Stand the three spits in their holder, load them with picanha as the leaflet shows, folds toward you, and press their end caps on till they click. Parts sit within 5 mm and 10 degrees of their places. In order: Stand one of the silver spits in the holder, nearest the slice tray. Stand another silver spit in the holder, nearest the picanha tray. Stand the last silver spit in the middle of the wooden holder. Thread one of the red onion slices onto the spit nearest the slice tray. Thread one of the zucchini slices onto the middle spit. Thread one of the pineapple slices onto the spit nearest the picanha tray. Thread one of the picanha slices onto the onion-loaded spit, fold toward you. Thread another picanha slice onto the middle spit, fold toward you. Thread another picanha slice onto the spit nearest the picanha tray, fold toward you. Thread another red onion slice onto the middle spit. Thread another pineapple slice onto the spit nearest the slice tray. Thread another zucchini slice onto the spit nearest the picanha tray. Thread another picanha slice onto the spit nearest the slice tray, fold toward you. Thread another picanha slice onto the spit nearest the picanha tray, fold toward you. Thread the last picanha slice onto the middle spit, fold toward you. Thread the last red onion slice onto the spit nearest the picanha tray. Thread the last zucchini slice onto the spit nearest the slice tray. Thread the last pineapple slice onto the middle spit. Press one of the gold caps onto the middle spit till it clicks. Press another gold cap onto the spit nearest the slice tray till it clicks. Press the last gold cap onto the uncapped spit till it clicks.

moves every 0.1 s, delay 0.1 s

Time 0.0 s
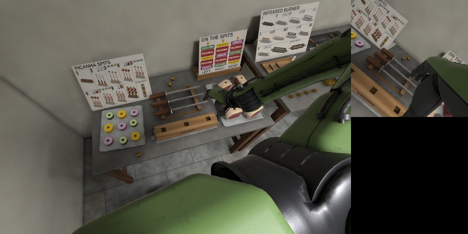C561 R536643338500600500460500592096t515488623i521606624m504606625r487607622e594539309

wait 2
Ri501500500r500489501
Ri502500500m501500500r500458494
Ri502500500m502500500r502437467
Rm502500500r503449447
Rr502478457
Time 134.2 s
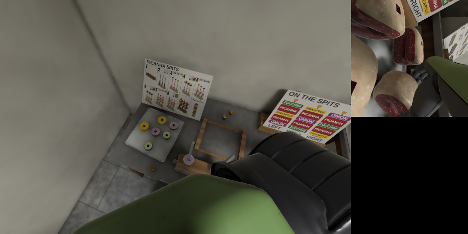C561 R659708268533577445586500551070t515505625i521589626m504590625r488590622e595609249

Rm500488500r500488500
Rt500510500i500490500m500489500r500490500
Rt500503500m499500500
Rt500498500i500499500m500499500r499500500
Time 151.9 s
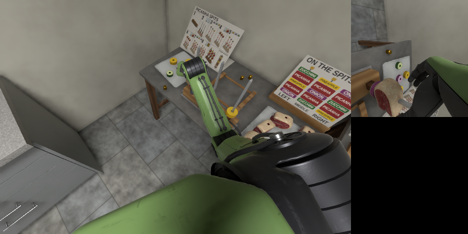C561 R515638382554565554417530546070t515504625i521590625m504589625r488590621e539627289

R497484447491483486500
R499487457493486489500
R500492472495490493500
R501497488
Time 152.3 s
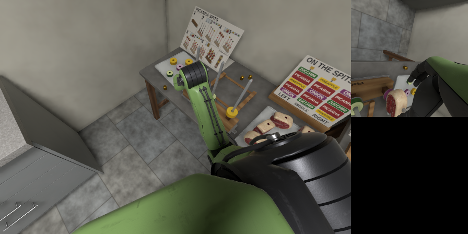C561 R513630360551561561416551519070t515504625i521590625m504589625r488590621e536631280

R501500498
hold
hold
hold
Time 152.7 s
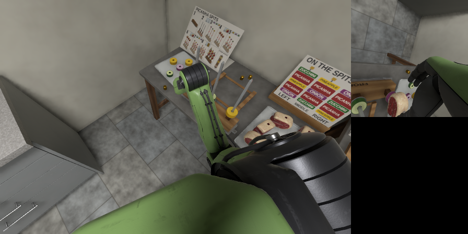C561 R513630356551560561417554515070t515504625i521590625m504589625r488590621e535631279

hold
R500496500e500496500
R500489500e500489500
R500482500e500482500
R500477499e499479501
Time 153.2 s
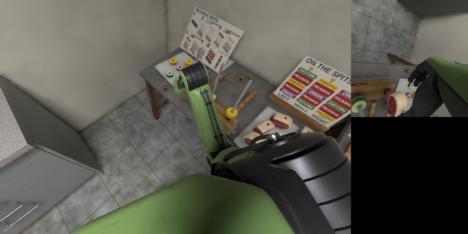C561 R513629357551560561417554515070t515504625i521590625m504589625r488590621e535631279

R500474499e499478503
R500475500e499478503
R500479501e500479501
R500481500e500480500
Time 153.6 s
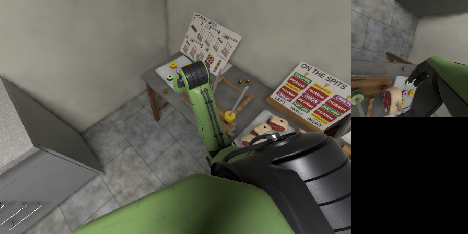C561 R513628356551560561417554515070t515504625i521590625m504589625r488590621e535631281

R500481500e500480499
R500479500e500479500
R500479500e500479500
R500480500e500480500
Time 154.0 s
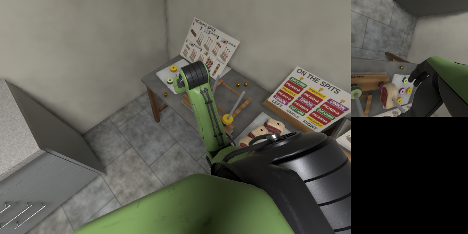C561 R513628357551560561417554515070t515504625i521590625m504589625r488590621e535631281

R500482500e500481499
R500486500e502482496
R500493500e502489496
hold
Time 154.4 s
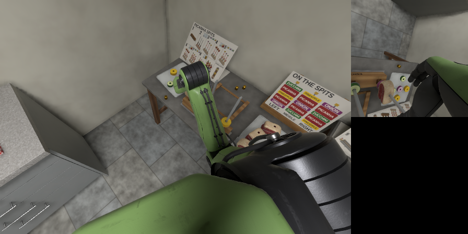C561 R513629357551560561417554515070t515504625i521590625m504589625r488590621e535631280

hold
hold
hold
R508509496498505501500
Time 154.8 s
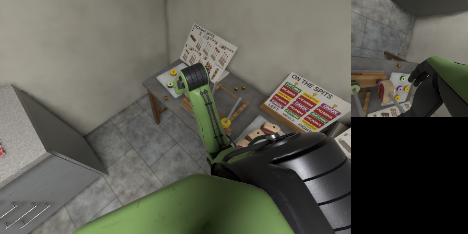C561 R513630357551560561417554515070t515504625i521590625m504589625r488590621e535631279

R517520492496511502500
R528531487495517502500
R536538482494522503500
R540540479495525503500
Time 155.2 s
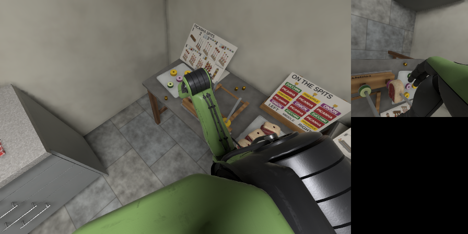C561 R520638353558564550419554525070t515504625i521590625m504589625r488590621e543632275

R541539477496526502500
R542537475497525501500
R543535474498525501500
R544533473500526501500
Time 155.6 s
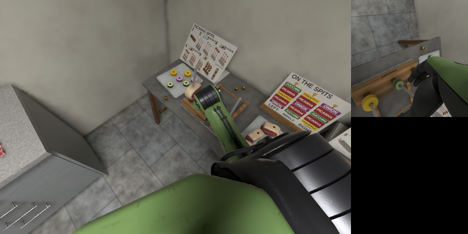C561 R538655342570569521432554550070t515504625i521590625m504589625r488590621e559631266

R546531471501526500500
R547528470502526499500
R548525470503526499500
R549521470505525498500
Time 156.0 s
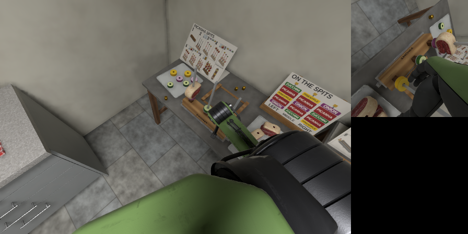C561 R559669329572569493457553573070t515504625i521590625m504589625r488590621e577624256

R551519469506525497500
R553516469508525497500
R554512470510524497500
R555508470511523497500
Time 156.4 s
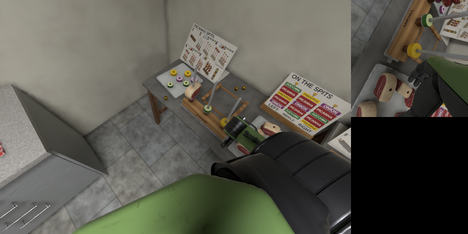C561 R581678314568568472489547588070t515504625i521590625m504589625r488590621e593612250

R556505471512523497500
R557501473514523496500
R556497475515522497500
R547495480514518498500
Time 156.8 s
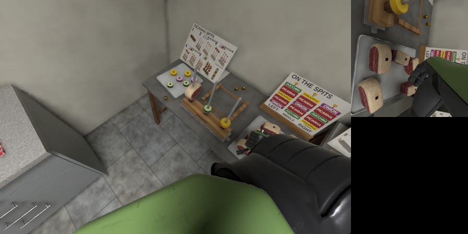C561 R606680301560571463523529593070t515504625i521590625m504589625r488590621e606594249

R535495486511513498500
R519496494506507499500
hold
hold
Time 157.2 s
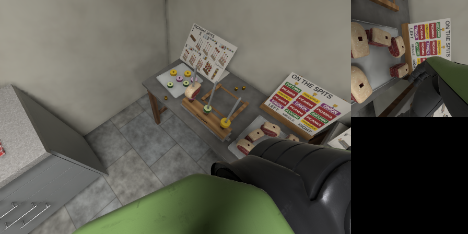C561 R621679295555575463542514590070t515504625i521590625m504589625r488590621e612581252

R499500500
hold
R500504500e500504500
R500510500e500510500
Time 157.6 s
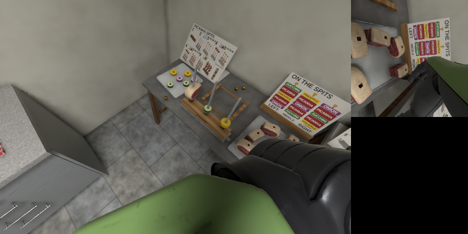C561 R621679295555575463542513590070t515504625i521590625m504589625r488590621e613581252

R499517499e500518499
R499523499e499524498
R500527500e498528497
R500526500501500500500e498526498
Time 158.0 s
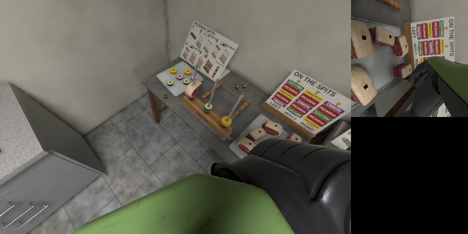C561 R621680295555575463542514590070t515504625i521590625m504589625r488590621e612582251

R499523500e499523499
R499522500e500522500
R500522500e500522500
R500522499e500522500
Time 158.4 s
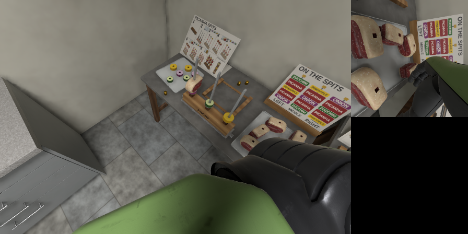C561 R621680295554576463542514590070t515504625i521590625m504589625r488590621e612583251

R500522499e500523499
R499521500e500522500
R499517500e502516503
R500509500e502509503
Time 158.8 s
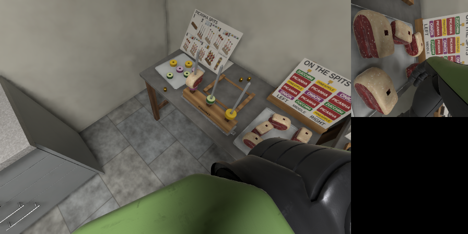C561 R621680295554576463542514590070t515504625i521590625m504589625r488590621e612582251

R500503499
hold
hold
hold
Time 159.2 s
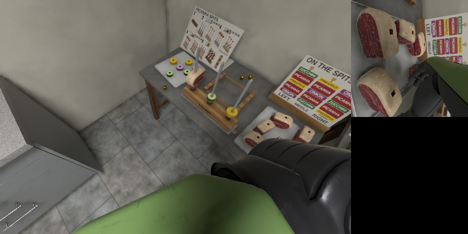C561 R621679295554575463542513590070t515504625i521590625m504589625r488590621e613581252

R501510501500505499500
R502520502500510499500
R500523501500511500500
R499521501500511500500
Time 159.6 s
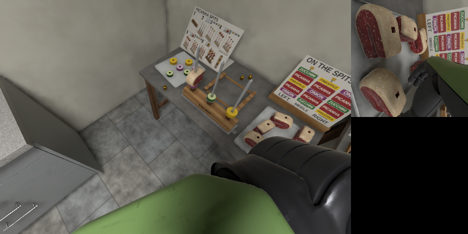C561 R622683295552575459549513586070t515504625i521590625m504589625r488590621e609589248

R499520501500510500500
R500518501500509500500
R500510500500505500500
R500503500501502500500
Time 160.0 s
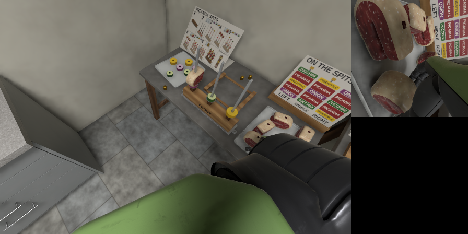C561 R621692295545575451561514578070t515504625i521590625m504589625r488590621e602601247

hold
hold
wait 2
R499500500
R499500501
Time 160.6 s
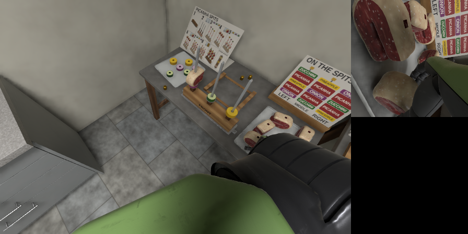C561 R621693295544576451563513577070t515504625i521590625m504589625r488590621e601602247

hold
hold
hold
Rt500507500i500490501m500492500r500491500
Rt500511500i500486501m500488500r500487500
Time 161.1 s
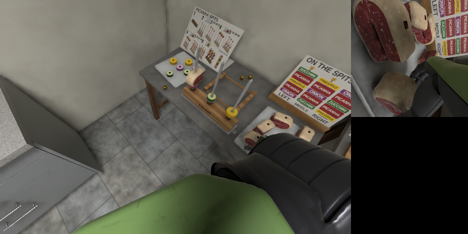C561 R621693295544576451563513577070t515504625i521590625m504589625r488590621e601602247

Rt500511500i500487500m500488500r500488500
Rt500510500i500495500m500495500r500495500
Rt500501500m500500499r500501500
Rt500506499i500496499m500499499r500499500
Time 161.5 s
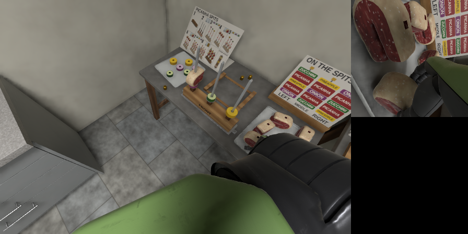C561 R621693295544576451563513577052t515512625i521578626m504579626r488578621e601602247

Rt501510499i500493499m500497499
Rt501512499i500492499m500496500
R499494499500497500500t500513499i500491499m500494500
R499483498500491500500t500513498i500491499m500494499r500498500
R495475498498487499500i499490499
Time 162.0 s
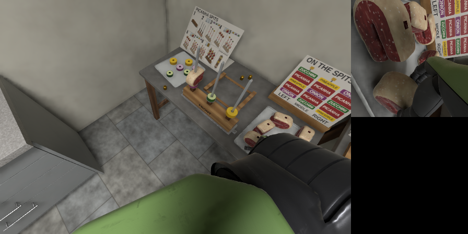C561 R621693295544576452561513578050t516513625i521578626m504578626r488578621e601601247

R487473499496487498500
R473474504493488498500r500498500
R458476510489489498500
R448477518488489499500
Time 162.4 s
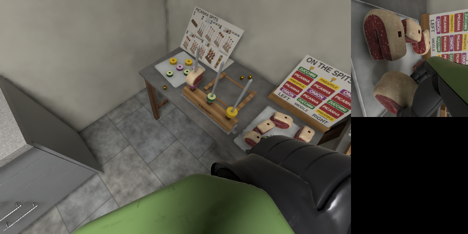C561 R615681296554572457546517587049t516514624i521577626m504577625r488577622e607591248

R445477524489488502500t498513499m501495499
R446476529493487504500
R449475533496486505500
R452473535497484506500
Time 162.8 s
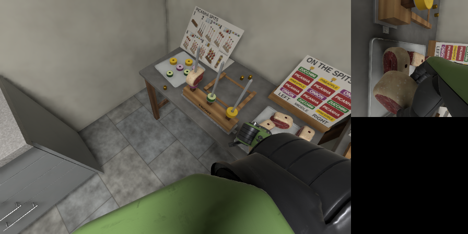C561 R593671305561567457529531591049t516514624i521577626m504577626r488576622e601602251

R453472535499483506500
R453470534500482506500t497513498
R454468533501481505500
R455466531502480505500
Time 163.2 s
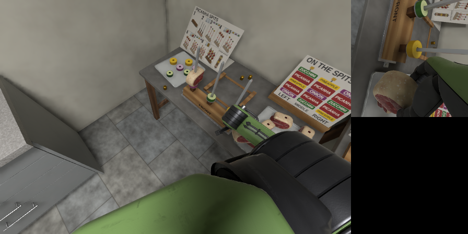C561 R573659321564572472502534594049t516514625i521577626m504577626r488576622e592612258

R456464530503480504500
R456462529504479503500
R457461527505479503500
R457459525507479502500
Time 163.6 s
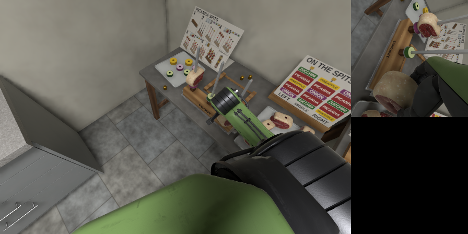C561 R554644336564577495472530591048t516514624i521577626m504577626r488576622e579621267

R458457524508479501500
R459456523509479501500
R460456521510479500500
R461454519511480499500
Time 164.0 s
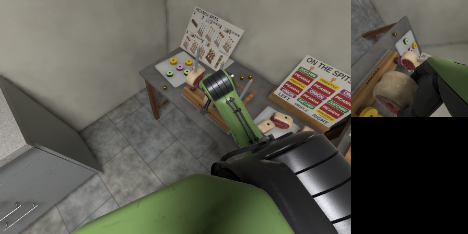C561 R535626348559577524443519580048t515514624i521577626m504577626r488576622e563626278

R462452518512480498500
R463452516513481498500
R464451514514482498500
R467455512513484497500
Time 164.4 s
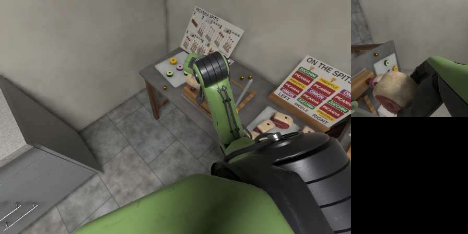C561 R518605357549569553422508562048t515514624i521577626m504577626r488576622e544626289

R474462509511487497500
R483475505507492498500
R493489501
R499497499501499500500
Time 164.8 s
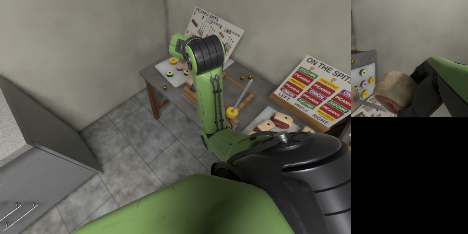C561 R507589362540557572412502547048t515513624i521577626m504577626r488576622e530623296

hold
hold
hold
hold
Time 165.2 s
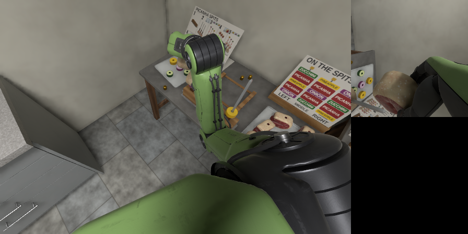C561 R506589362539557572411502546048t515513624i521577626m504577626r488576622e529623296

R500499499
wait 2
B500500497
B500500487
R500499499 B500500472
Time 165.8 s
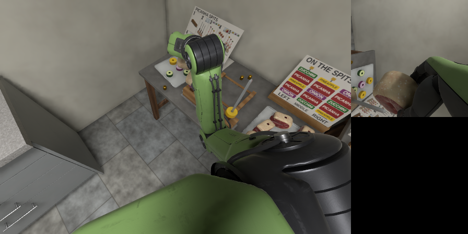C561 R506589362539557572411502546048t515514624i521577626m504577626r488576622e529623296

R502499499 B500500458
Rt497513499i500491499r501498499 B500500447
B500500438
B500500431
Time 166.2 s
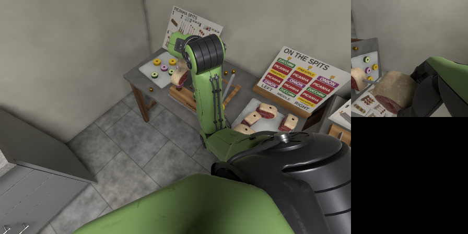C561 R506589362539557572412502547049t515513625i521576626m504577626r488576621e528623296

R500499498 B500500427
B500500426
R501498499 B500500428
B500500433
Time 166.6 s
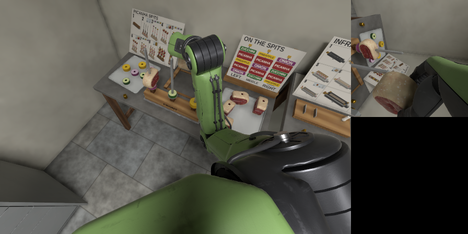C561 R506589361539557572412502547049t514513625i522576626m504577626r488576621e527623296

B500500441
R499499499 B500500452
Rt499514498m499496499r500499500 B500500464
B500500477
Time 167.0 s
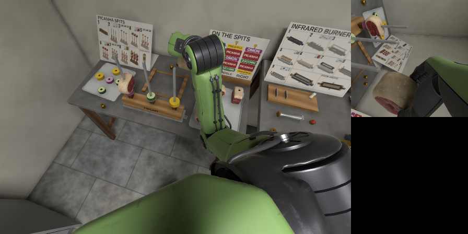C561 R506589361539557572411502547049t514513625i522576626m504577626r488576621e528623296

B500500490
R499499500 B497500499
B493500501
B493500501
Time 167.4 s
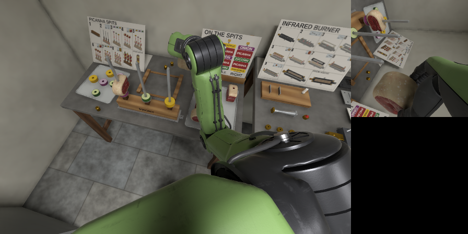C561 R506589361539557572411502546048t514513625i522576626m504577626r488577621e530623295

R501497497 B497500506
B500500519
R498500502t500513498 B501500536
R497500502 B500500551
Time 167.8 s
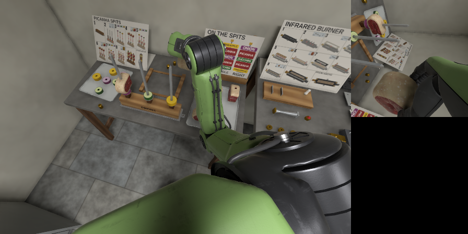C561 R506589362539557572411501546048t514513624i522576626m504577626r488577621e530623295

B500500561
R499497497 B500500565
B500500563
B500500556
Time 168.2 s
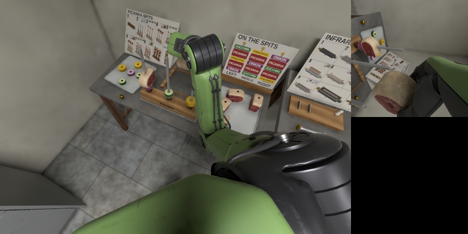C561 R506589362539557572411502546048t515513624i522576626m504577626r488576621e531623295

B500500544
B500500528
R501499498
R502499498
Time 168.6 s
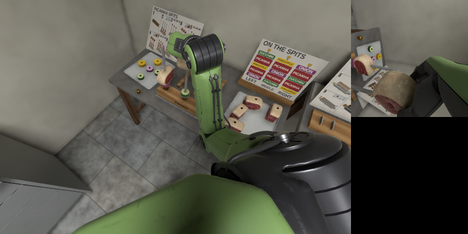C561 R506589362539557572411502546048t515513624i522576626m503577626r488576621e530623295

hold
hold
hold
hold
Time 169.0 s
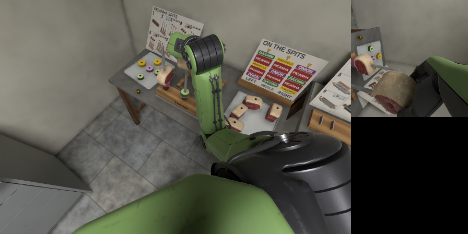C561 R506589362539557572411502546048t515513624i522576626m503577626r488576621e529623295

hold
hold
R498500514497502501500
R495502531494505502500
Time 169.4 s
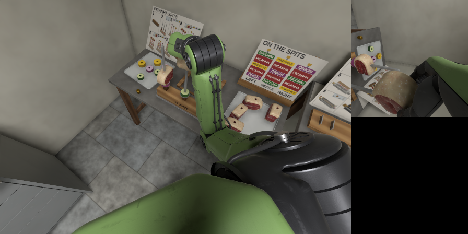C561 R506589362539557572412502547048t515513624i522576626m503577626r488576621e529623296

R493503548490508503500
R493504558488510504500
R494503552489509505500
R496501538492507504500
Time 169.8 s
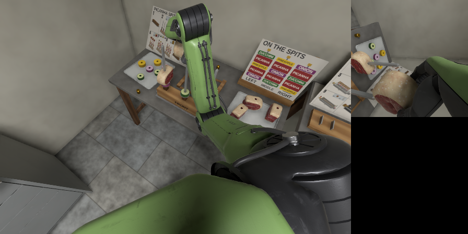C561 R504592383544570556418506557048t515513624i522577626m503577626r488576621e526614307

R498499519496504502500
hold
R499498499
hold
